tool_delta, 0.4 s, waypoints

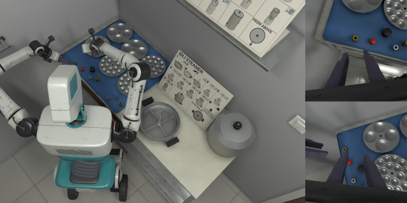R -300 1329 1032, -38 79 48, 91 22 36, 38. L -468 1430 1018, 29 90 33, 90 -14 -42, 38. Base. Camera 2394, 5 88 46, 100 -6 0

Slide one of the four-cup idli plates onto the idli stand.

R541608602490508529500 L621493583501521468500 B500500500
